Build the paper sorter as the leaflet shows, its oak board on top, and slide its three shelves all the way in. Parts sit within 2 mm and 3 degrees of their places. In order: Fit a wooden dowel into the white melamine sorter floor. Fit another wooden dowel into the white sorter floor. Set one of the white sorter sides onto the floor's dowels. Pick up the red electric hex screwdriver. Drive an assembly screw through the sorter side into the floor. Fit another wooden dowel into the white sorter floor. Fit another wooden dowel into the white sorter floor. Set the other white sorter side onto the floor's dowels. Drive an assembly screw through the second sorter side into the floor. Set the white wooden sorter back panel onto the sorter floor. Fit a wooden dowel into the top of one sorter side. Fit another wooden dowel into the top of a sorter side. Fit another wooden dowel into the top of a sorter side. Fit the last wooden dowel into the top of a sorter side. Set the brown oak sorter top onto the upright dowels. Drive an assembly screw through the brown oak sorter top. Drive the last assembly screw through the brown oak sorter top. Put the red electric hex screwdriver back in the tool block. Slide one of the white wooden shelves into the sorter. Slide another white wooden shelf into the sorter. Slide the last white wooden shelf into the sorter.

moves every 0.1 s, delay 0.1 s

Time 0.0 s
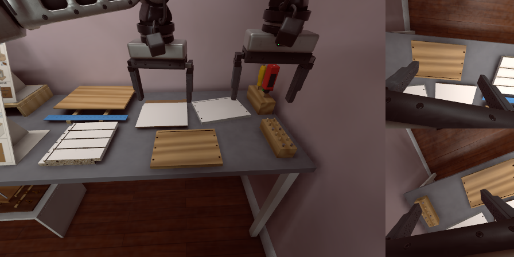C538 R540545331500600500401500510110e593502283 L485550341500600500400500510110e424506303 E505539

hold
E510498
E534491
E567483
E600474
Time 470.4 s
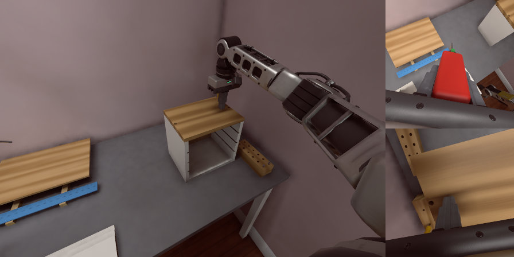C538 R529585388501600502411501454000e564543326 L392537293516582554596500472042e376520197 E475539

R453500476499500501500
R452501475
R452501474
R453501475499500500500e476501501
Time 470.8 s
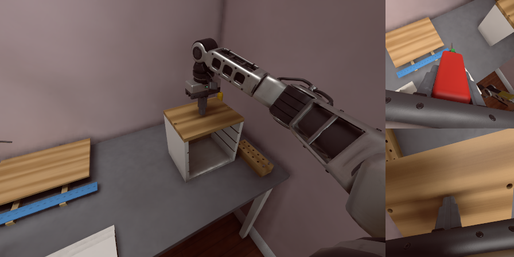C538 R509585378500600501411500454000e558546326 L392537293516582554596500472042e376520197 E475539

R457501477
R468500483
R480500489
R491500495
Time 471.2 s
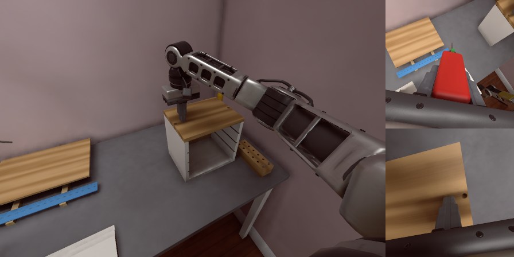C538 R493586370500600500411500454000e549547326 L392537293516582554596500472042e376520197 E475539

R497500499
hold
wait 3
R501501500
R501502500
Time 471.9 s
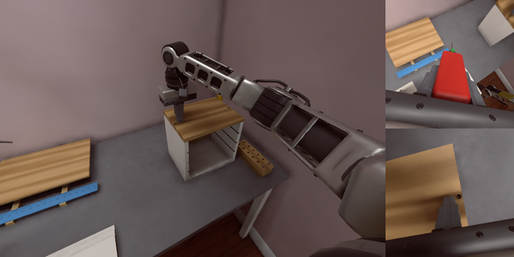C538 R491585369500600500411500454000e547547326 L392537293516582554596500472042e376520197 E475539

hold
hold
hold
R500503500
R500507500
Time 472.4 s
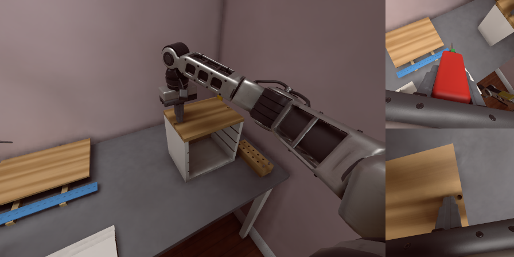C538 R491586369500600500411500454000e547548326 L392537293516582554596500472042e376520197 E475539

R501511500
R501512500
R501516500
R501519500
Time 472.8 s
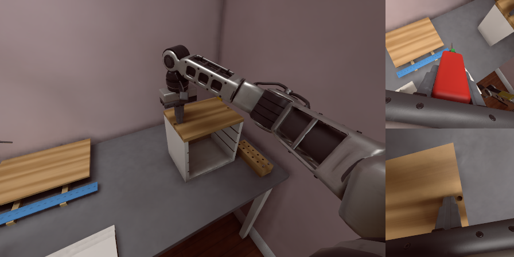C538 R491587370499600501411500454000e547549327 L392537293516582555596500472042e376520198 E475539

R501522500
R501523500
R501524500
R501525500
hold
R501525500
R501526500
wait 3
R500508502
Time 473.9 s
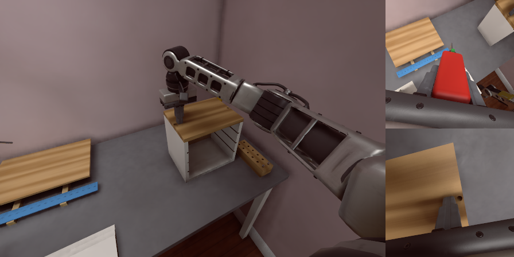C538 R491588370499600501411500454000e547549327 L392537293516582555596500472042e376520198 E475539

R501511500
R501499500
R501484500
R500470500501498501500
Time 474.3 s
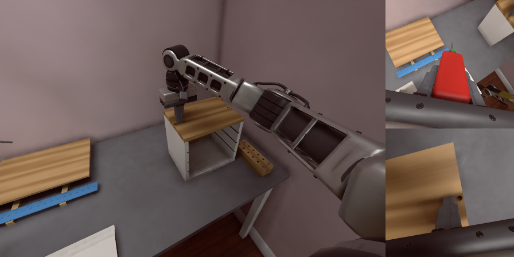C538 R491587369500600500411500454000e547549326 L392537293516582554596500472042e376520197 E475539

R500467499502494501500e503482503
R502475497502488501500e509481503
R505483495502482500500e514484502
R507489491502476500500e518489501
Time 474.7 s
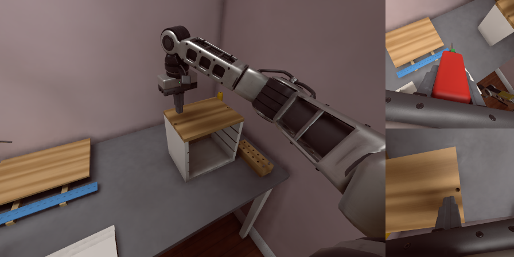C538 R492575369499600502416500446000e548542327 L392537293516582554596500472042e376520197 E475539

R509492488503472500500e520492501
R510494486503471500500e523490500
R511495486503471499500e522492499
R511497486503471499500e520498498
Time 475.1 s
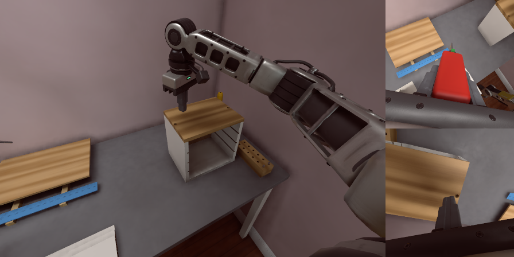C538 R495571364498600506443503418000e557537327 L392537293516582554596500472042e376520197 E475539

R511497485503470499500e520501497
R511497485503470499500e518500497
R511498486503471498500e519500496
R511498486504471498500e518499496
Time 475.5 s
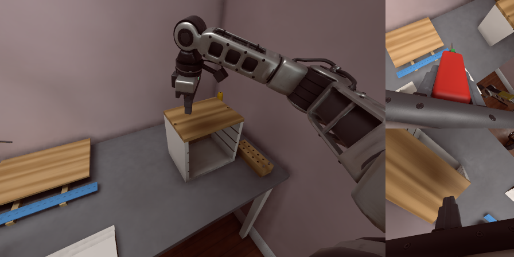C538 R500570358496599510484509402000e566537326 L392537293516582554596500472042e376520197 E475539

R511498485504471498500
R511498485504471497500
R511499486504471497500
R511499486504471497500
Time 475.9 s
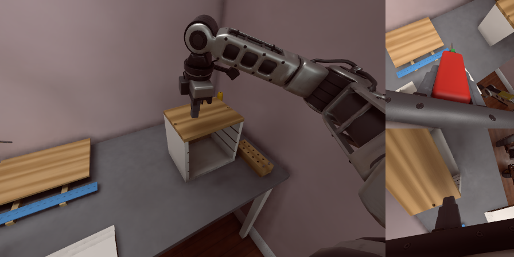C538 R504569351494599514528515405000e573536324 L392537293516582554596500472042e376520197 E475539

R511499485504471497500
R511499485504471496500
R511499485505471496500
R511499485505471496500
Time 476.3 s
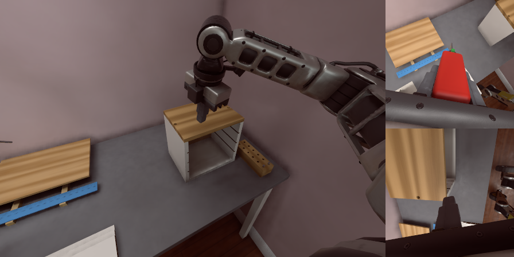C538 R509568345492598517566518427000e580536321 L392537293516582554596500472042e376520197 E475539

R512500485505471495500
R511500486505471495500
R511499486505471495500
R511499485505472494500e515496492
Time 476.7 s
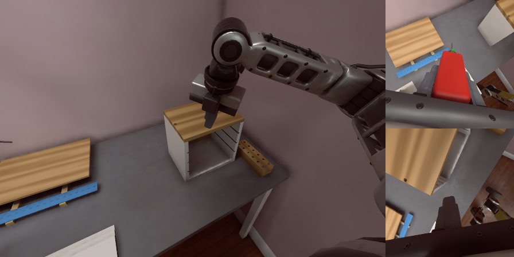C538 R514568338491597521592517464000e587536318 L392537293516582554596500472042e376520197 E475539

R511500485505472494500e516495491
R511500486505471494500
R511500486505472494500
R510500487505475494500
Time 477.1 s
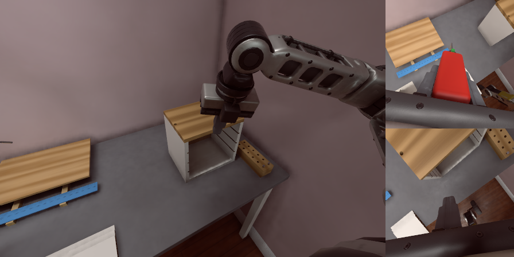C538 R518568332489596525599509507000e593535314 L392537293516582554596500472042e376520197 E475539

R508500489504479495500
R505500493503485497500
R503500497502491498500
R501500499
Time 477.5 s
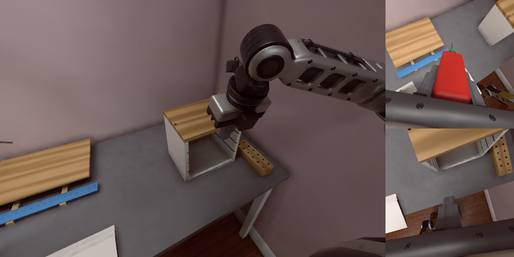C538 R522568327488596527593501538000e598534311 L392537293516582554596500472042e376520197 E475539

hold
hold
B500500498
B500500491
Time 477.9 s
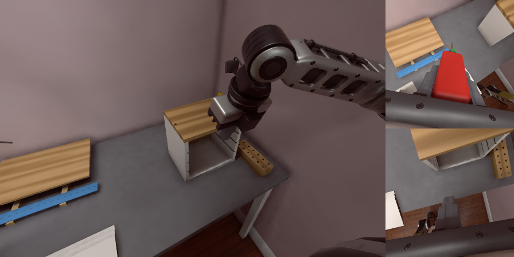C538 R522568327488595527591500540000e598534311 L392537293516582554596500472042e376520197 E475539

B500500482
R501500500 B500500472
B500500463
R501500500 L501499501 B500500455
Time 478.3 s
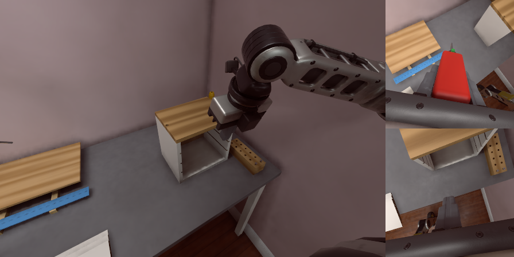C538 R522568327488595527592500540000e597534312 L392537293516582554596500472042e376520195 E475539

R501500500 B500500447
B500500440
B500500434
R501500499 B500500428
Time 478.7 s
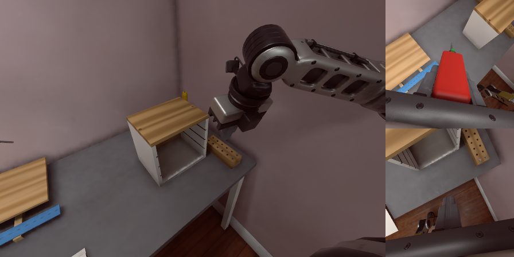C538 R522568327488595527592500540000e596534313 L393537293516582554596500472042e377520194 E475539

L501499500 B500500424
R501500500 B500500421
B500500420
B500500419
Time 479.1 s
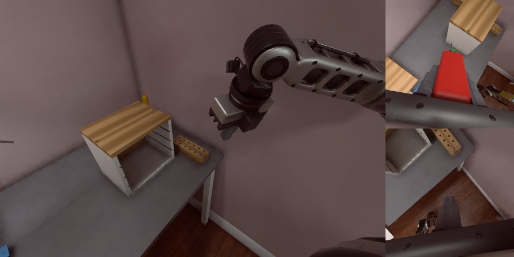C538 R522568327488595527592500540000e596534313 L393537294516583554596500472042e377520194 E475539

B500500419
B500500420
B500500423
B500500427
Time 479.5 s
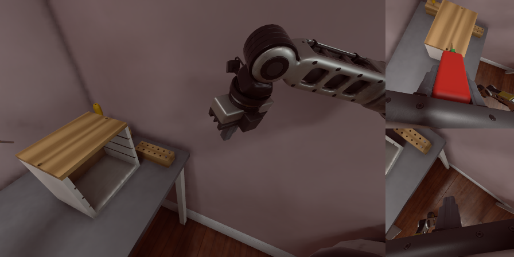C538 R522568327488595527592500540000e596534313 L393537294516583554596500472042e377520194 E475539

B500500432
B500500438
B500500445
B500500452
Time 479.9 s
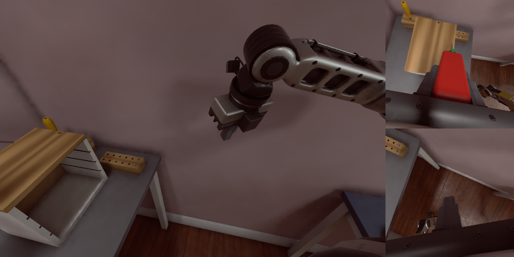C538 R522568327488595527592500540000e597534312 L393537294516583554596500472042e376520195 E475539

R499500500 L499499499 B500500460
B500500469
B500500479
L500499499 B500500489
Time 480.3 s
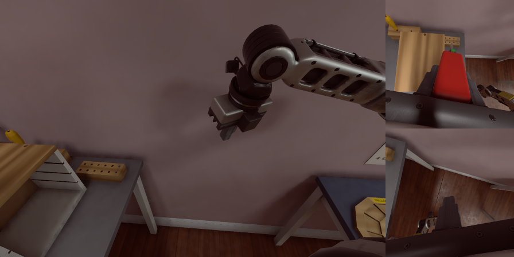C538 R522568327488595527591500540000e597534311 L393537293516583554596500472042e376520196 E475539

R499500500 L499499498
hold
hold
hold
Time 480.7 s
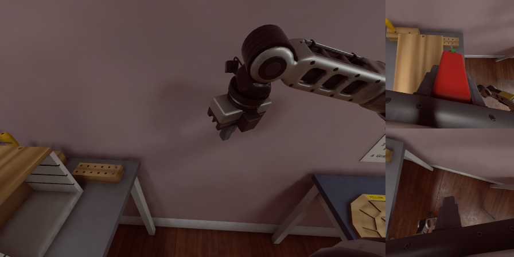C538 R522568327488595527592500540000e598534311 L392537293516582554596500472042e376520197 E475539

L502502503500502502500
L504505508499505505500
L509512518497509509500
L514519527495513512500
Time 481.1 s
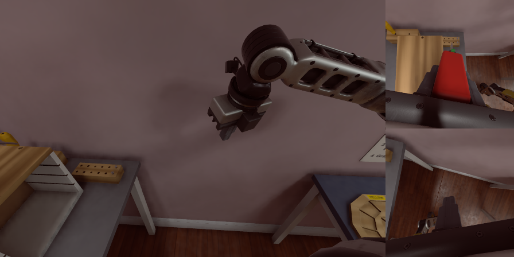C538 R522568327488595527592500540000e598534311 L393539296514584553594505467042e376519199 E475539

L518526535493518515500
L520529540492521517500
L521531542492522517500
L521531541491523516500
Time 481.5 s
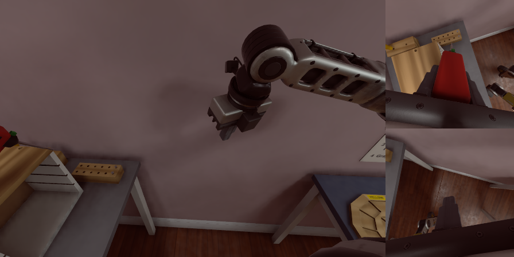C538 R522568327488595527592500540000e598534311 L402551311507591540579520441042e377514218 E475539

L521532541490524515500e522494560
L520532541490524514500
L520532541489524513500
L520532540489525512500
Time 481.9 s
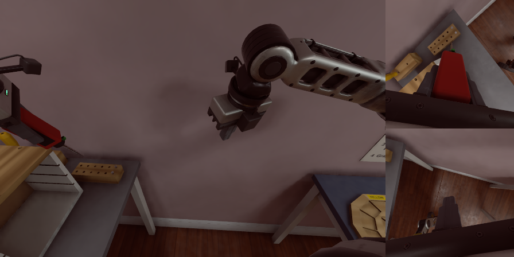C538 R522568327488595528592500540000e598534311 L411565329498597524548523415042e387512244 E475539

L520533539488525511500
L519534537488524510500
L516533532488522508500
L512529525490519506500
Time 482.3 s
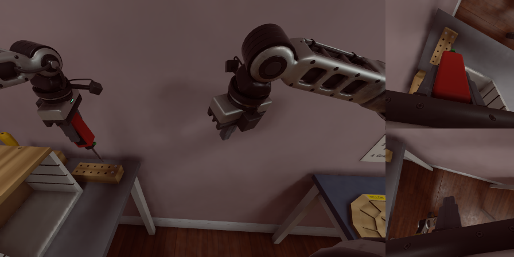C538 R522568327488595528592500540000e598534311 L419580345488599509511510401042e406519268 E475539

L507521515493513504500
L502513507496508503500
L499505502
hold
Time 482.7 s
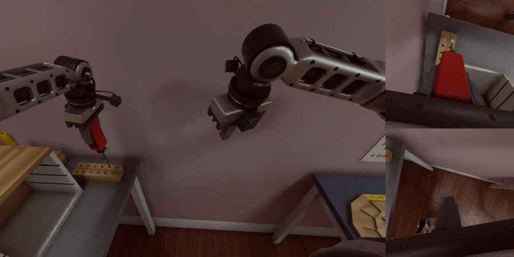C538 R522568327488595527592500540000e598534311 L422589351484599502493501400042e424528278 E475539

L499498499500500500500
L500498500
hold
hold
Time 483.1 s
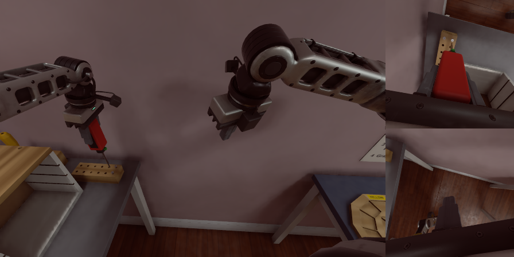C538 R522568327488595527592500540000e598534311 L422589351484599502493501400042e424528278 E475539

L500502499
L500505499
L500509499
L500512500499500500500
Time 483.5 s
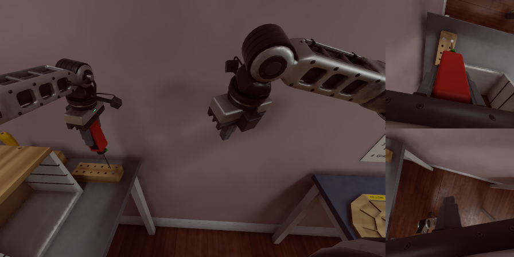C538 R522568327488595527592500540000e598534311 L422591351484599502493500400042e424529278 E475539

L500511500
L501507499
hold
hold
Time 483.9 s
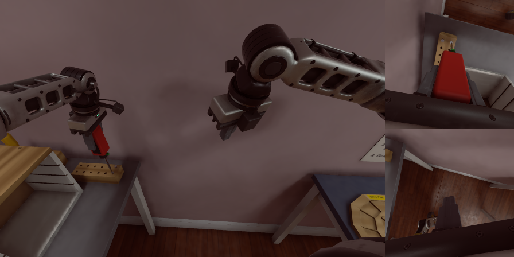C538 R522568327488595527592500540000e598534311 L422595350484599501493500400042e425532279 E475539

hold
L501500501
L500501501501500500500
L500502501
L500502500
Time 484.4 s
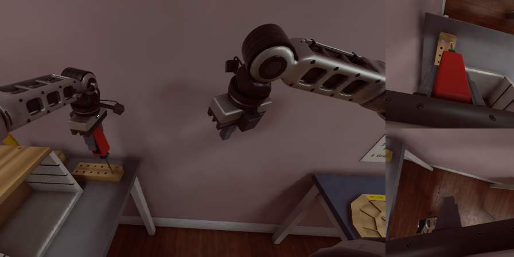C538 R522568327488595527592500540000e598534311 L422596351484599501493500400042e425532279 E475539

L501504500
L500504500
L500505500
L500506500
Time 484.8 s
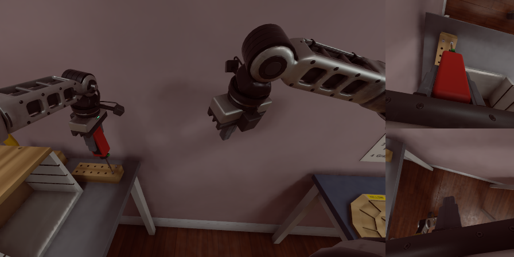C538 R522568327488595528592500540000e598534311 L422596351484599502493501400042e425532279 E475539

L500505500
hold
hold
hold
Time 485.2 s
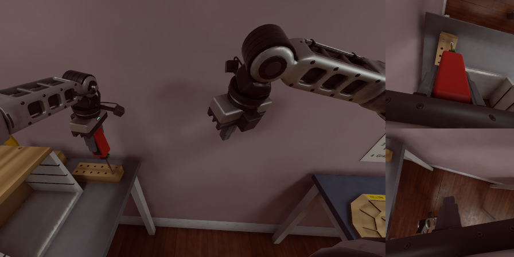C538 R522568327488595527592500540000e598534311 L422597351483599502493501400042e425533279 E475539

L500502500
L500499501
L500495501
L500488501
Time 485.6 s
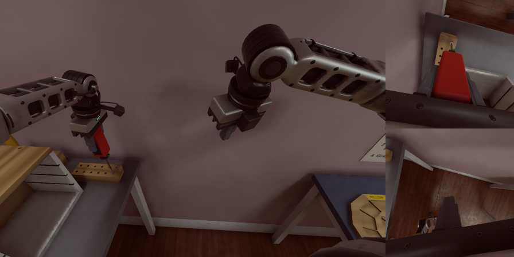C538 R522568327488595527592500540000e598534311 L422597351484599501493500400042e425533279 E475539

L500479500
L500474500
L500473500
L500474500
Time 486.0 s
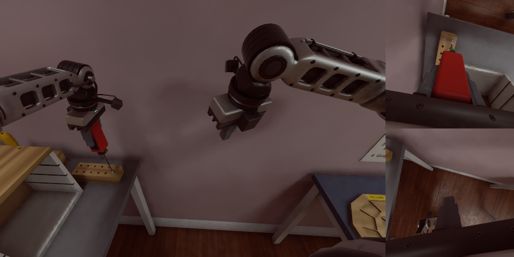C538 R522568327488595527592500540000e598534311 L422590351484599502493500400042e425529279 E475539

L500480500
L500487500
hold
hold
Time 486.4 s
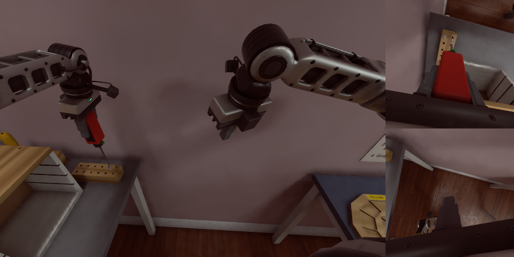C538 R522568327488595527592500540000e598534311 L422582351484599501493500400042e425525278 E475539

hold
E507499
E528498
E560496
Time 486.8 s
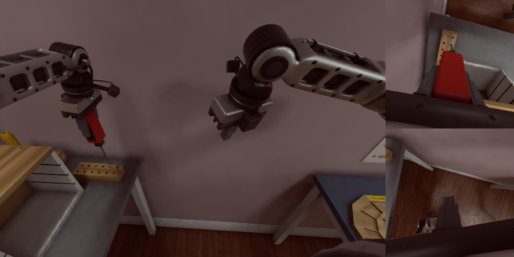C538 R523568327489595528592500539000e599534309 L424581352484599502491500400042e426525279 E476539

E594495
E622494
E639493
E645492
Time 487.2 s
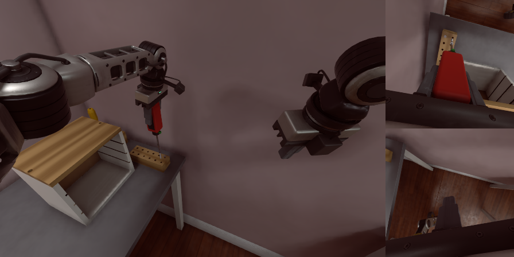C536 R560568310500595530600500500000e623535264 L478582372486599508453500412042e452525304 E499537

E637492
E617494
E587495
E551497
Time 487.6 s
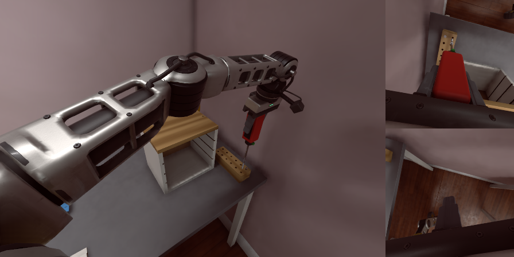C535 R595569264516595525584500446000e623535192 L560583361492599514413500451042e501526318 E532536

hold
hold
hold
hold
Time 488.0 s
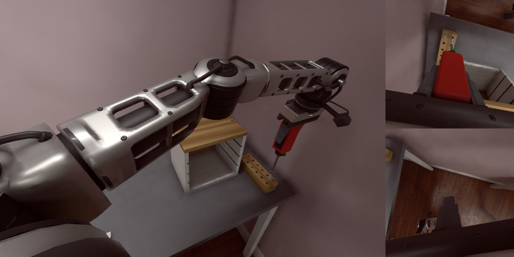C534 R598569252519595523577500436000e617536177 L576583352494599515407500462042e512526318 E539535

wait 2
R499496502502500501540 L500493499
R496492505504501502540 L500488499
R489490514507502504532 L500484499500498500500
R481490525510502505500 L500484497500496499500
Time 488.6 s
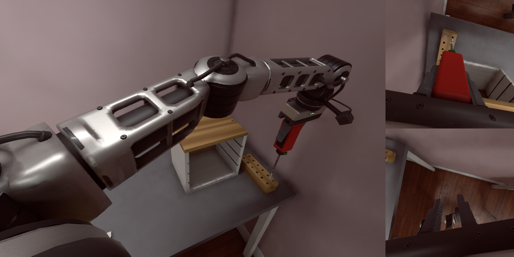C534 R598568253518595525576503435040e617535177 L576581352494599515407500462042e512525317 E539535

R475494534513503507500 L502485495500492498500
R471499539514503509500 L501485493500488498500
R469503541515503510500 L501484491500485497500
R469504541515503510500 L501482491501483496500
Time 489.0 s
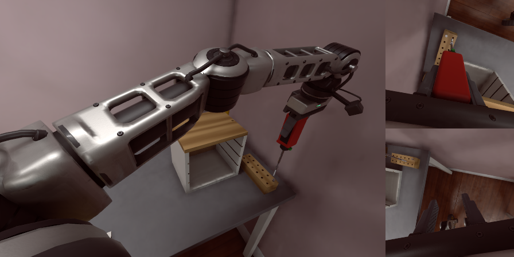C534 R588565267510591541572522434045e619537186 L576574350495599515412502452042e512522317 E539535

R469505541515502510500 L499481491500482496500
R469507541515502511500 L497481491500482497500
R470508541515503511500e496519524 L496481492500482497500
R470508541514502511500 L495481492500482496500
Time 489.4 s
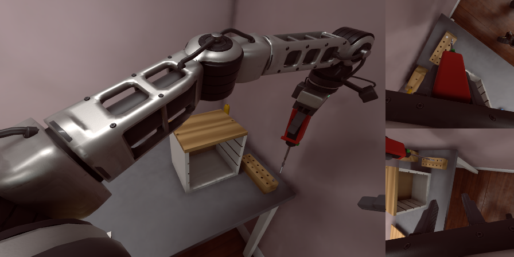C534 R575567285499580560565546439045e618544198 L576567346496599514428507431042e509517318 E539535

R470509540514501511500 L493481493499481496500
R470510540514501512500 L492482494499481497500
R471510539514501513500 L491482495500482497500
R471510539513501513500 L491482495500482497500
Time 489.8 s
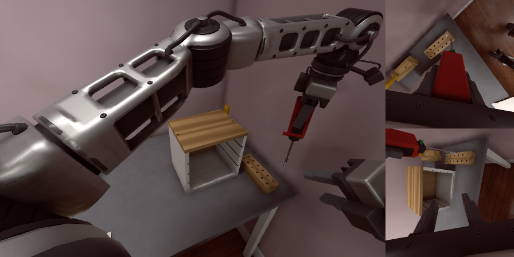C534 R562572303489565575554568449045e615555209 L573559344498599512451510413042e505512320 E539535

R471511539513501512500 L489482496499482497500
R471512539513500512500 L488482497499482497500e486486503
R472513538513500513500 L488483497499482497500
R473513537513499513500 L488483497500482497500
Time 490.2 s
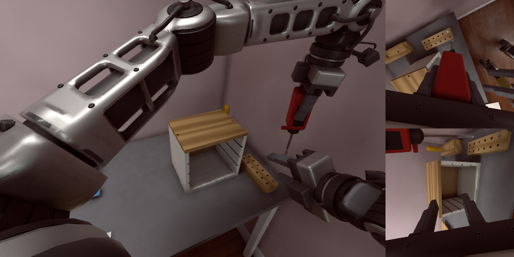C534 R550576320479547586539585464045e606568219 L569552342499599511476511403042e499507322 E539535

R473514537513499513500 L487484498500482497500
R473515537512499513500 L486484499499481497500
R474517537512498513500 L485484499498481497500
R476518535512497513500 L485485499499482497500
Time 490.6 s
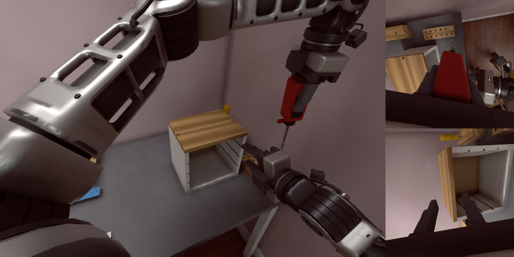C534 R538582337470525592521596481045e592582226 L563545341501599510504510401042e492502324 E539535

R480518530510497512500 L485485499499482497500
R484517525508498510500 L485486499499482497500
R490513517506499507500 L485486500499482498500
R495509509504499504500 L484487501499482498500
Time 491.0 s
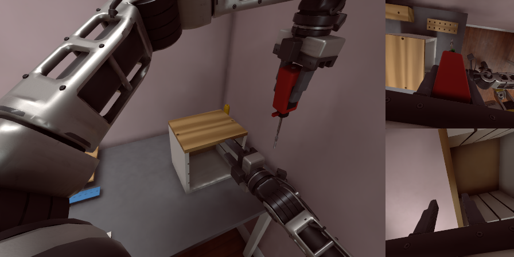C534 R529589350463505593504600496045e577588233 L557539341503600509532508405042e485499326 E539535

R499505504502500502500 L484487501499481497500
L483487501498481497500
L483487502498482498500
L483488502499482498500
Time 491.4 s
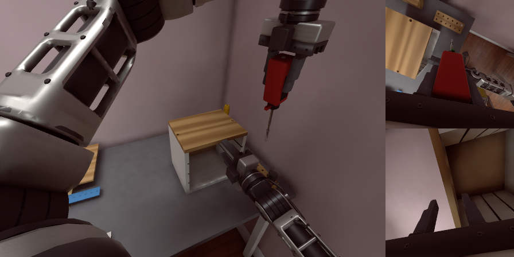C534 R527591353462500593500600500045e573590234 L550534342504600508557504418042e478496327 E539535

L483488502499482498500
L483488502498482498500
L483489503498482498500e483493498
L482490503498481498500
